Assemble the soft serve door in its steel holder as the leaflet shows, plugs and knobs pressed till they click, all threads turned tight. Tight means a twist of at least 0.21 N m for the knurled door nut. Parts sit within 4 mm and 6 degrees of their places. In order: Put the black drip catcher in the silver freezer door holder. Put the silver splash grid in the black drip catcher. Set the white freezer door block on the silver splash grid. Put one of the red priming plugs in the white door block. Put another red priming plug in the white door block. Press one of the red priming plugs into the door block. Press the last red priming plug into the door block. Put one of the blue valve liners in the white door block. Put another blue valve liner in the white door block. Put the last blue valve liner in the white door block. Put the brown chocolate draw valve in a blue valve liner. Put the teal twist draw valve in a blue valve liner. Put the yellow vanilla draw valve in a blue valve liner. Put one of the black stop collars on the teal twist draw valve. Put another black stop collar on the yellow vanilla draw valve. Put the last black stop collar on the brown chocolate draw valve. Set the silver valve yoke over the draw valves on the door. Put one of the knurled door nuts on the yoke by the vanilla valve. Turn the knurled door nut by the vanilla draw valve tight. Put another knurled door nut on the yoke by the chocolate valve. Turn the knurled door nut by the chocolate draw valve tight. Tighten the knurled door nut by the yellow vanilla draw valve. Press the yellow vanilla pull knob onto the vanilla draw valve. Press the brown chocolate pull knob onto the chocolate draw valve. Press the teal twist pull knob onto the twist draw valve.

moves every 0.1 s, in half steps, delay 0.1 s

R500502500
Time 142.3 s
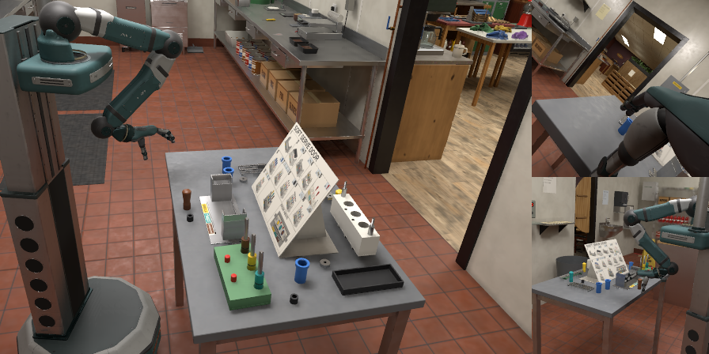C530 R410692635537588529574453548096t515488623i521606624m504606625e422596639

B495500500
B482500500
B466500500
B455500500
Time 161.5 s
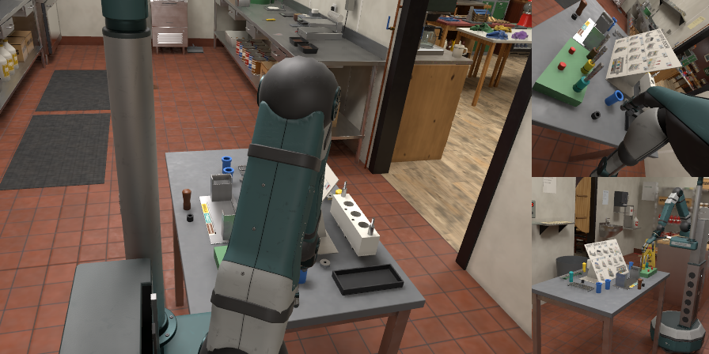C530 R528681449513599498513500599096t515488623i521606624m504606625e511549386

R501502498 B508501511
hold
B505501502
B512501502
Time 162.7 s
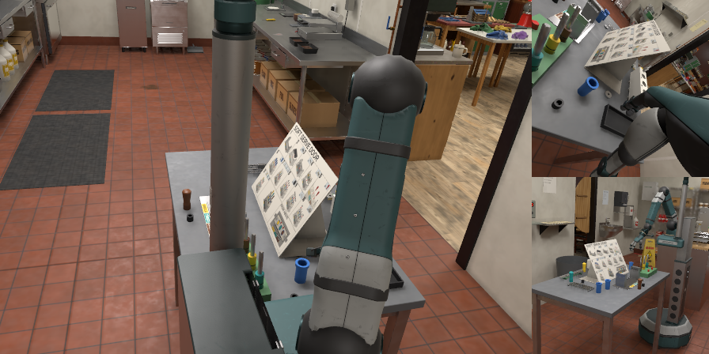C530 R559681460513599499509500600096t515488623i521606624m504606625e544549397

B570498494
B570498496
B568498498
B564498499
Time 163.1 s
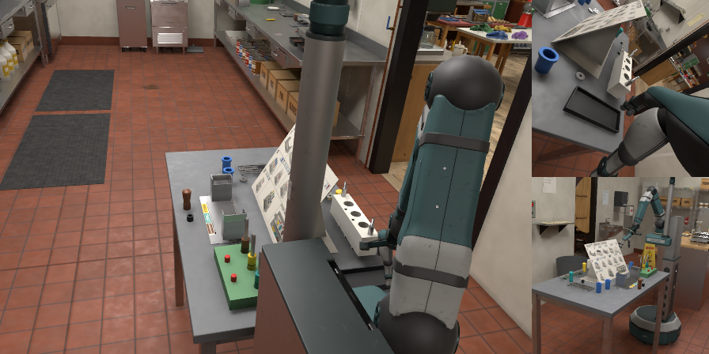C530 R588681468513599499510500600096t515488623i521606624m504606625e573549405

B558498500
B552499501
B545499503
B536499502
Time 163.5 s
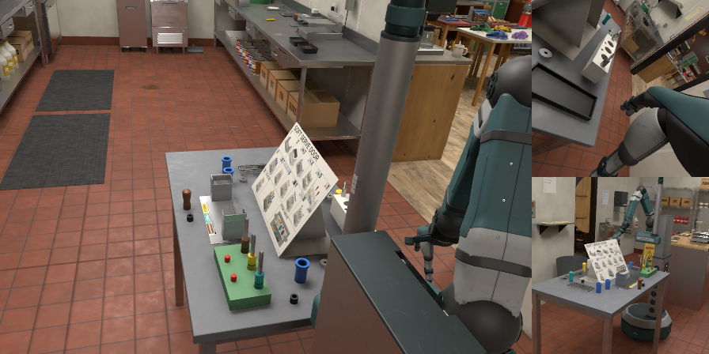C530 R613681475513599499510500599096t515488623i521606624m504606625e597549411

B526499502
B516499502
hold
hold
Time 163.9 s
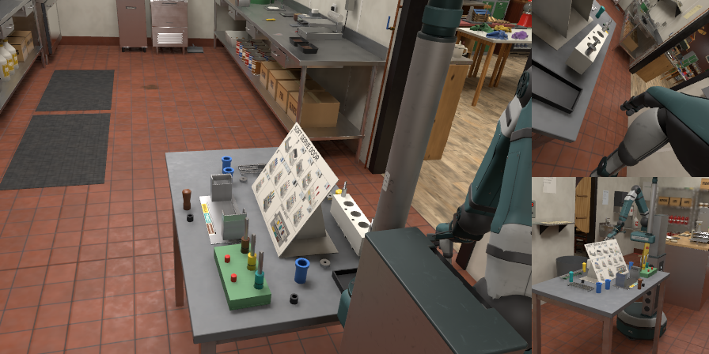C530 R625681478513599499510500599096t515488623i521606624m504606625e609549415

hold
hold
hold
hold
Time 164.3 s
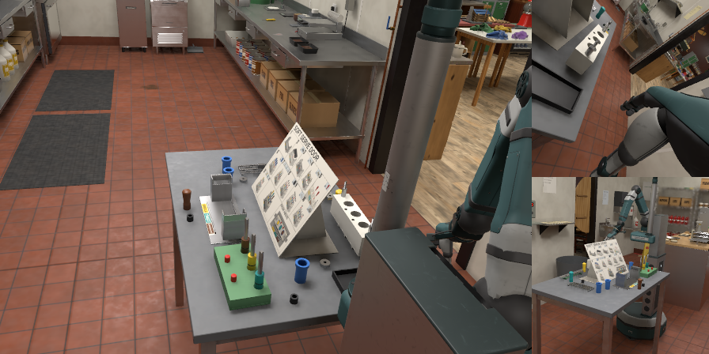C530 R624681478513599499510500600096t515488623i521606624m504606625e609549415

hold
R481510508500494500500 B500500500
R461520519500488500500
R430534534500480500500
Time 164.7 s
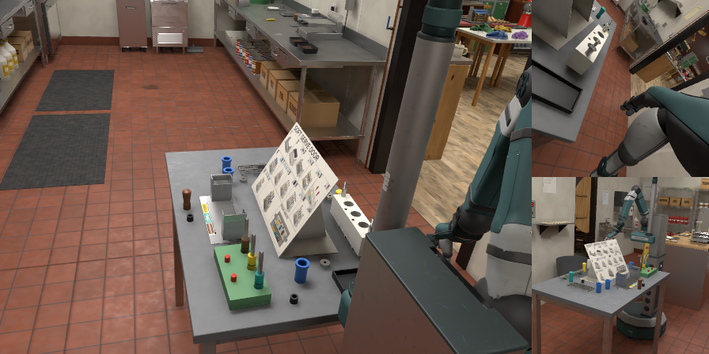C530 R623682479513599499508500600096t515488623i521606624m504606625e609549416

R401546546500474502500
R385552554500472502500
R381554554500472502500
R392554548500474502500
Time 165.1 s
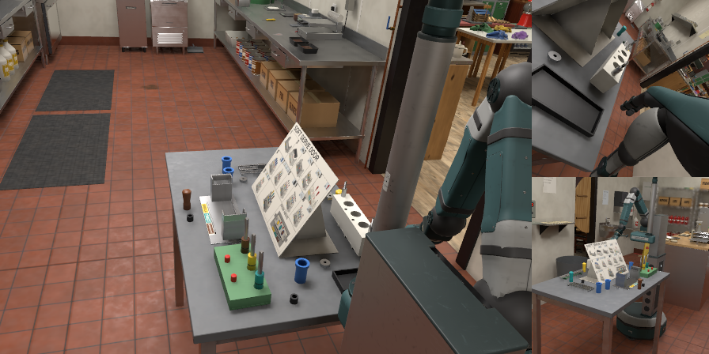C530 R605690487512599501491500600096t515488623i521606624m504606625e603555427

R408550540500480502500
R436542526502486502500
R464532512
R484518503
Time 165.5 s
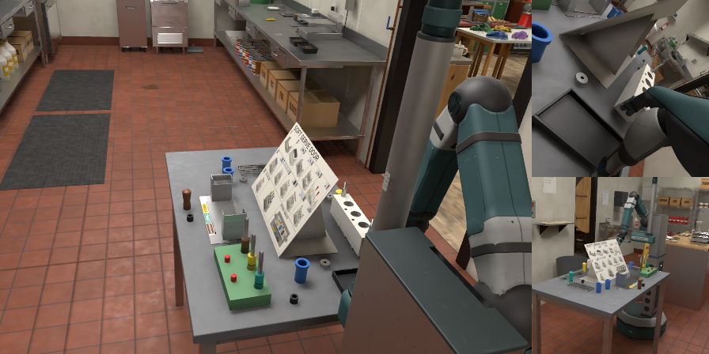C530 R587700496512599502476501597096t515488623i521606624m504606625e594565438

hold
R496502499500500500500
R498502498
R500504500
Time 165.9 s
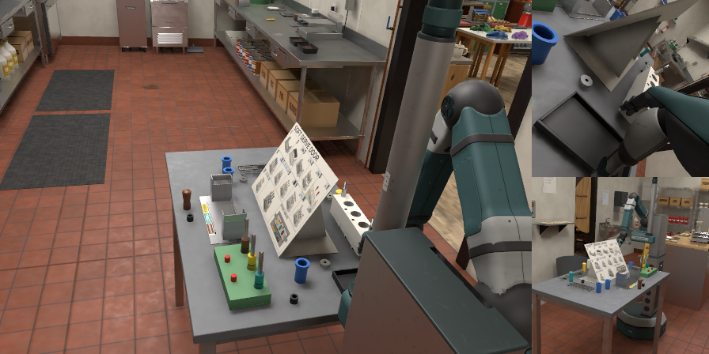C530 R585702496511599503475500597096t515488623i521606624m504606625e593567440

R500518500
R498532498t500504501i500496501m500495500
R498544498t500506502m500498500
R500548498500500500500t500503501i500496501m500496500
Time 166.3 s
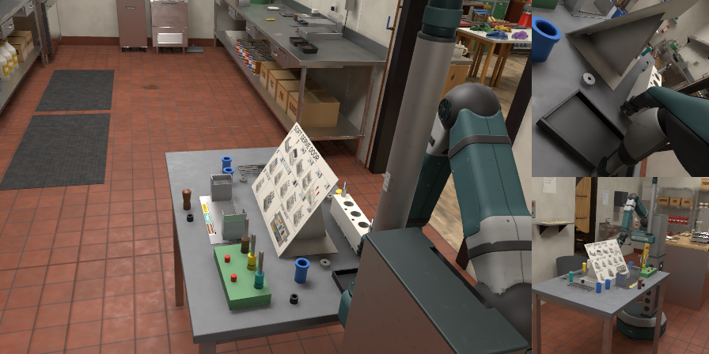C530 R585706496511599503475500597096t515489623i521604625m504605625e593569442

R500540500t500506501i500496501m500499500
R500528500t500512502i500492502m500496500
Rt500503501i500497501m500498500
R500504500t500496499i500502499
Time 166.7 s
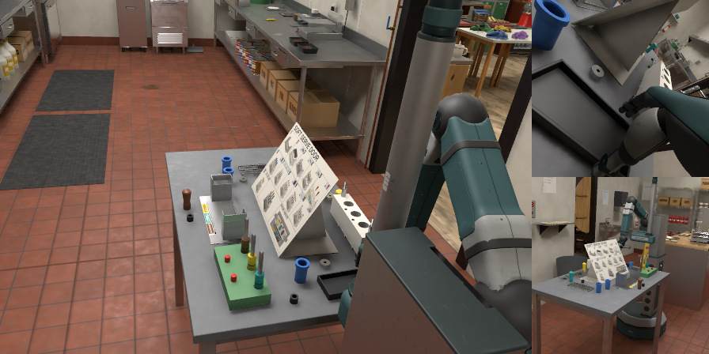C530 R585714496511599503475500597088t515497625i521598626m504602625e592576447

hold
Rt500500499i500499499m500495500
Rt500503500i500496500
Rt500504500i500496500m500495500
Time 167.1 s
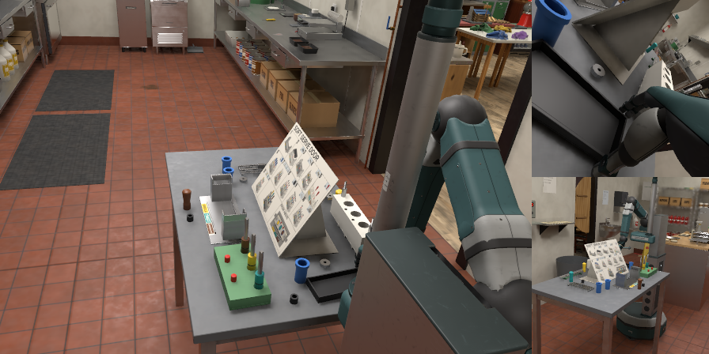C530 R585714496511599503475500597089t515495625i521598626m504599625e592576447

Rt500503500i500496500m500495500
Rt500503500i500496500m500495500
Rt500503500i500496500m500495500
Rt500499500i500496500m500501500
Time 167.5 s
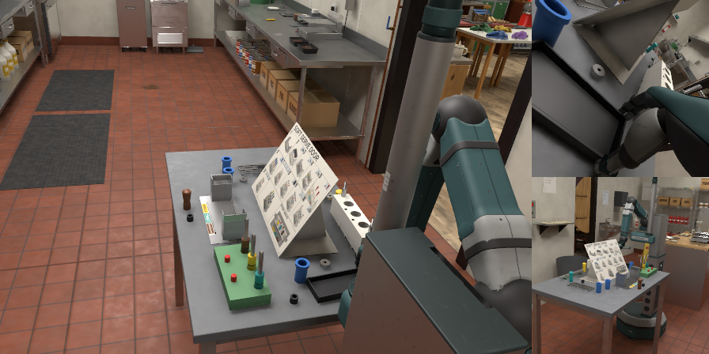C530 R585714496511599503475500597079t515499625i521592626m504593625e592576447

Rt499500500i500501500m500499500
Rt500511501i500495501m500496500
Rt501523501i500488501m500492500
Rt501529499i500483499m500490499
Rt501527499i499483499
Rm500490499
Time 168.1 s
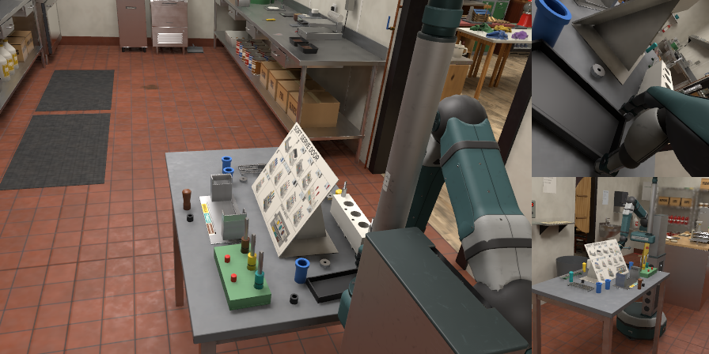C530 R585714496511599503475500597075t515501625i521590626m504592625e592576447

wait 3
Rt501513501i500492501m500495500
R500500500t500501500i501500500m500499500
R498486498t500498500i500502500m500502500
R491468496t500496500i500504500m500504500
R464456487500496502500t500490499i499511500m500512500
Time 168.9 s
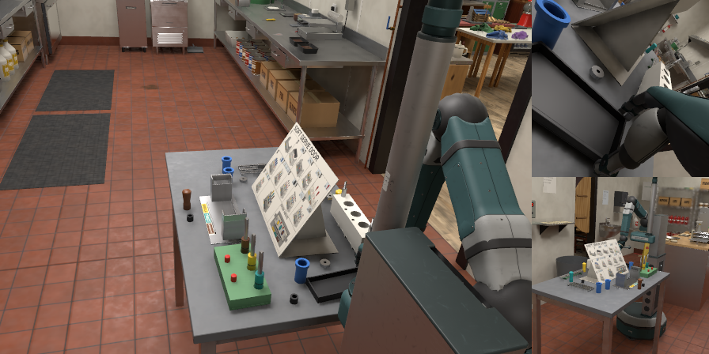C530 R585712496511599503475500597079t515499625i521592626m503593625e592575447

R435452475499490504500t500490498i500511499m500513500
R420458472497488507500i500508498
R425470475497490507500i500503499m501503500
R447492483497492505500
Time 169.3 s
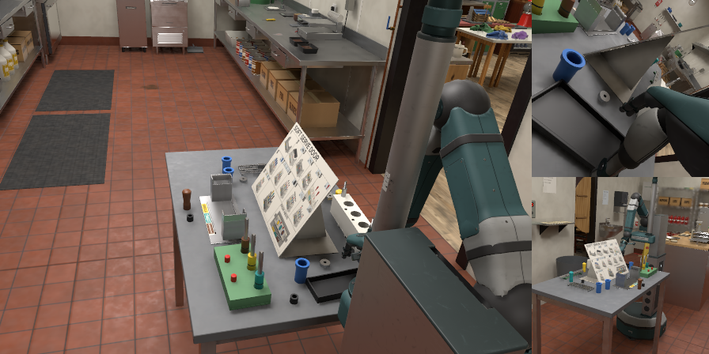C530 R572702491508600503469500595096t515489623i521602625m503607625e587567439

R469508490t500499500
R485510495
hold
R498502498
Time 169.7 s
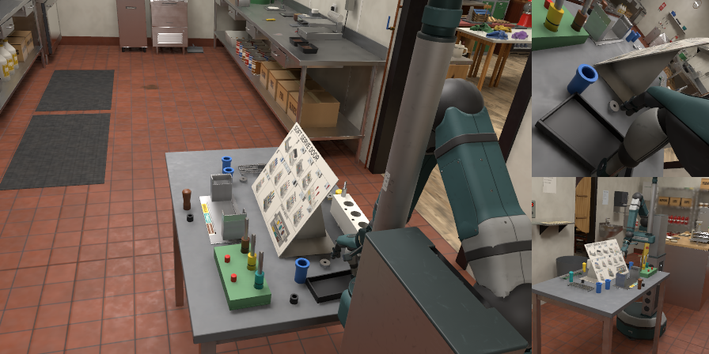C530 R566702489506600502466500594096t515487623i521606624m504606625e583566437

hold
R498504500
R498516500
R498532500t500505501i500496501m500495500
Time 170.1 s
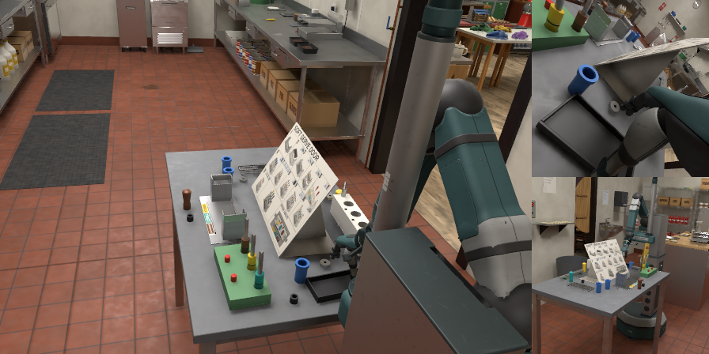C530 R566703489506600502466500594096t515488623i521606624m504606625e583566437

R498542498t500506502m500498500
R500546498t500503501i500496501m500496500
R500538500t500506501i500497501m500499500
R500526500500502502500t500512502i500493502m500497500
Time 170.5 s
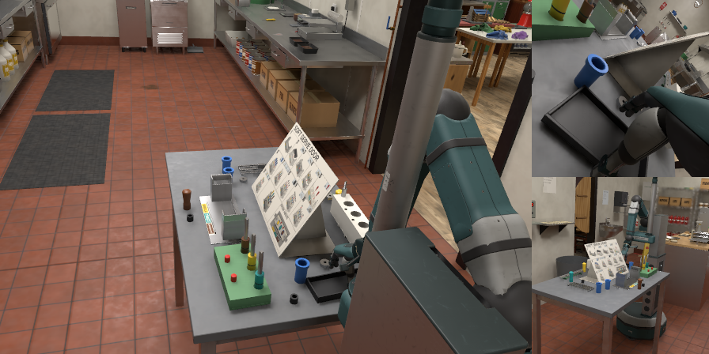C530 R566711489506600502466500594095t515492624i521601625m504603625e581572442

R500514500t500502500i500498500m500499500
R500506498500500500500t500496499i500502499m500498500
Rm500499500
Rt500502499i500498499m500495500
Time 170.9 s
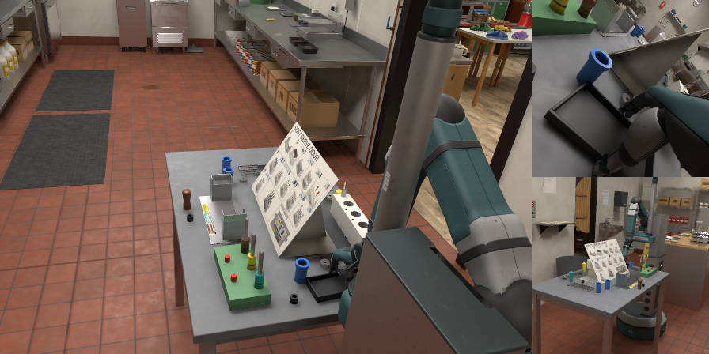C530 R565714489505600502467500594089t515496625i521599626m504601625e581575445

Ri500496500
Rt500504500i500495500m500495500
Rt500505500i500495500m500495500
Rt500505500m500495500
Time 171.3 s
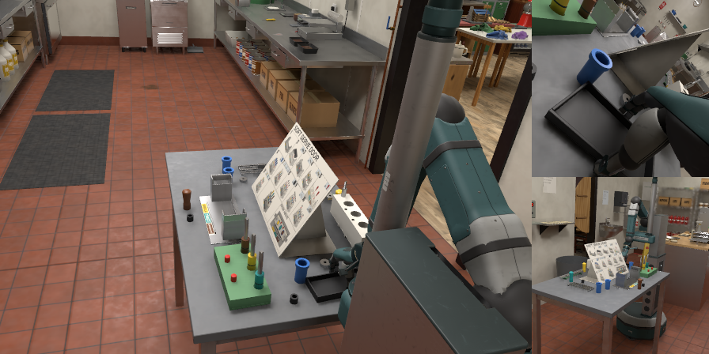C530 R565714489505600502467500594081t515499624i521595625m504595625e581575445

Rt500505500i500495500m500495500
Rt500505501i500497501m500499500
Rt500516501i500491501m500496500
Rt501527499i500484500m500493499
Rt501529498i500482500m500491499
hold
Ri499482500m500490500
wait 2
R500484500
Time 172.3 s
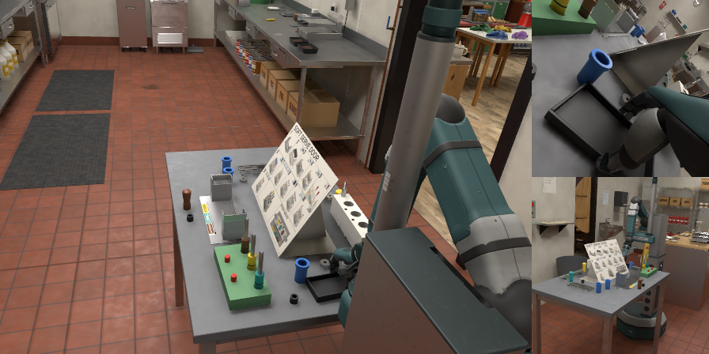C530 R565714489505600502467500594074t515503625i521592626m504593625e581575445

R500462500
R502430500
R502400500
R500382500
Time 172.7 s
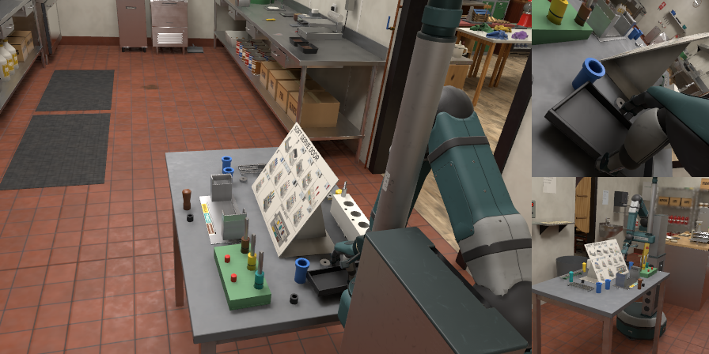C530 R566706489505600502467500594074t515503625i521592626m504592626e582568439

R498378500
R498378502
R499380504
R499394504
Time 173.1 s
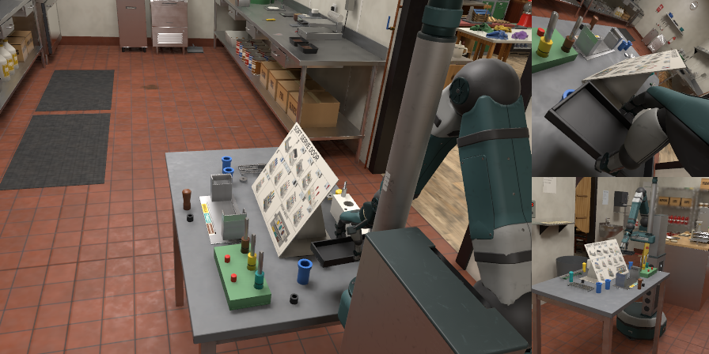C530 R565680489505600502467500594074t515503625i521592626m504592626e587552420

R499416504500502500500
R499462504
R500504502
R500516502500500500500
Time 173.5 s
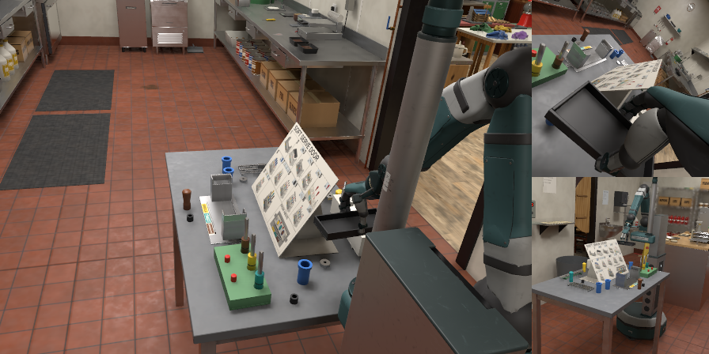C530 R565663490505600502467500594074t515503625i521592626m504592626e591545407

hold
hold
hold
hold
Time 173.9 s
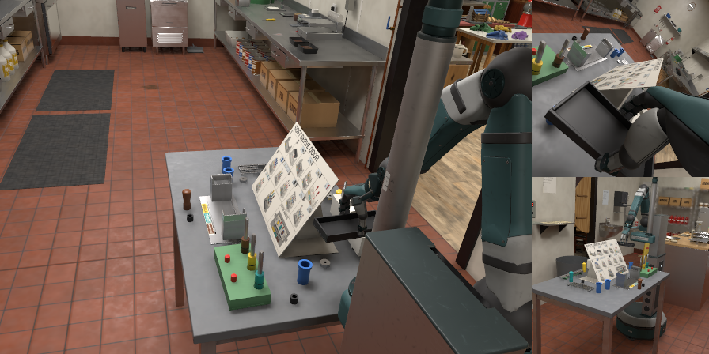C530 R565665490505600502467500594074t515503625i521592626m504592626e591546408

B495500500
B485500500
B474500500
B463500500
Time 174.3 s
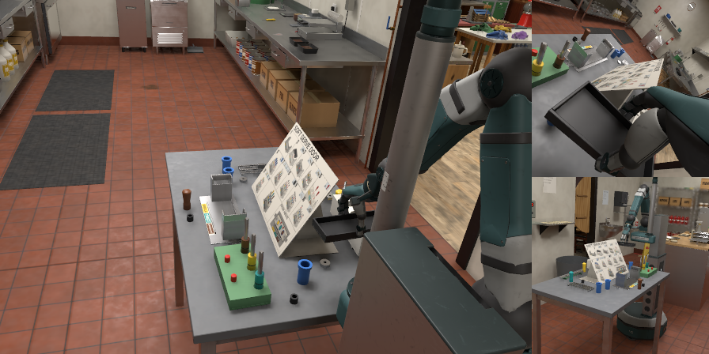C530 R563665490505600502467500594074t515503625i521592626m504592626e588546407

R498502498 B454500499
B446500499
B440500499
B436500500
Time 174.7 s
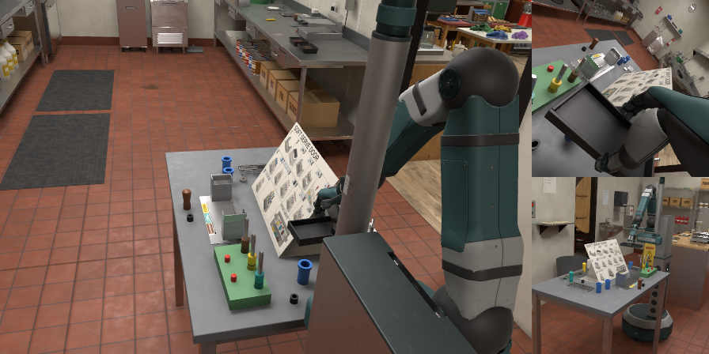C530 R545665485505600502467500594074t515503625i521592626m504592626e570546403

B433500500
B431500500
B431500500
B433500500
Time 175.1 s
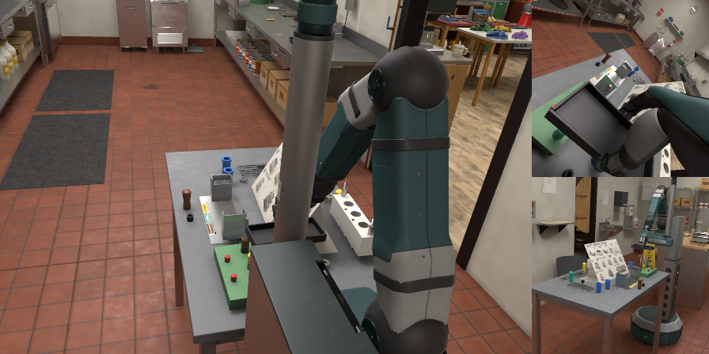C530 R518665477505600502467500594074t515503625i521592626m504592626e543546395

B438500500
B444500500
B452500500
B460500500
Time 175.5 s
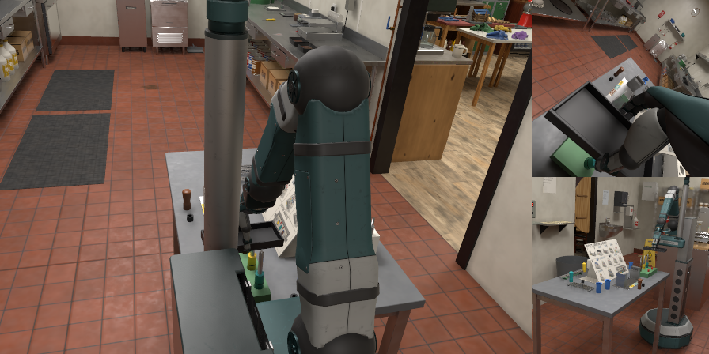C530 R492665470505600502467500594074t515503625i521592626m504592626e518546388

B470500500
B480500500
B491500499
B496500497
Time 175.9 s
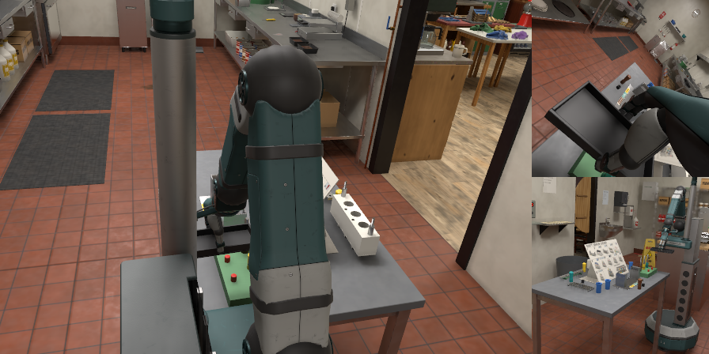C530 R479665466505600502467500595074t515503625i521592626m504592626e504546384

B496500492
B491500485
B486500477
B481501470
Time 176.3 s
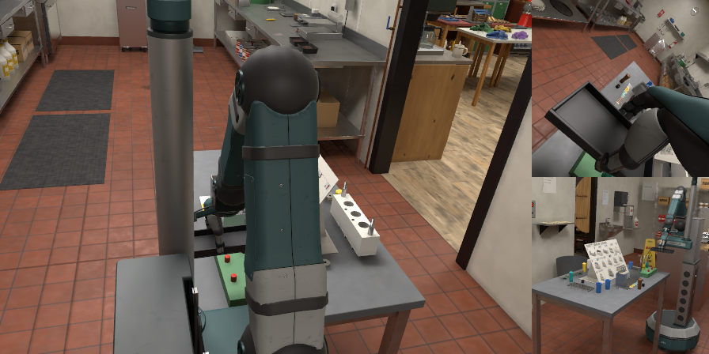C530 R480665466505600502470500595074t515503625i521592626m504592626e503546383

R502500499 B477501464
B473501459
B470501453
B466502446
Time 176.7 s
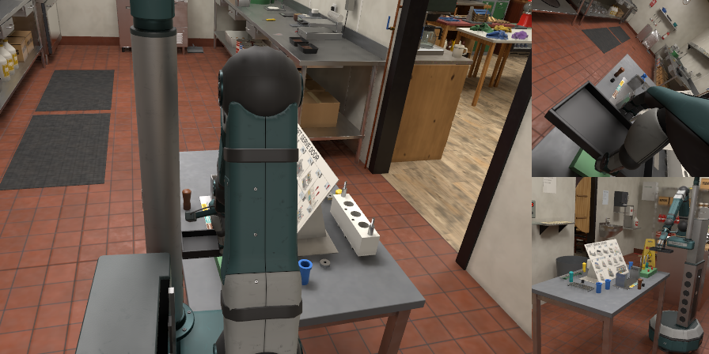C530 R483665465505600501479500598074t515503625i521592626m504592626e497546381

B462502440
B459503436
R500502500 B457503432
B454503429
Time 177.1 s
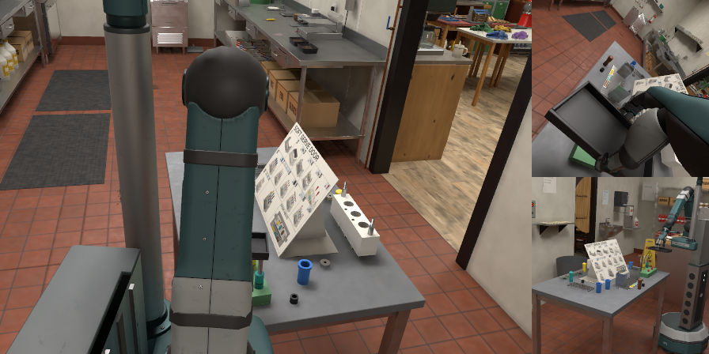C530 R487665463505600501497500600074t515503625i521592626m504592626e487546377

B452503426
B450504421
B448504418
B446504417
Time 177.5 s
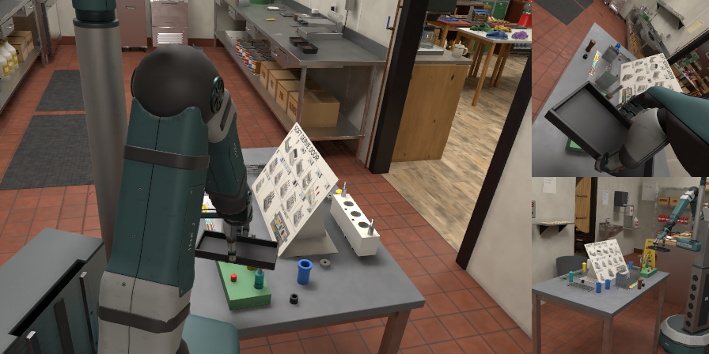C530 R493665459505600499519500598074t515503625i521592626m504592626e474546376

B446504417
B445505414
B445505413
B445505415
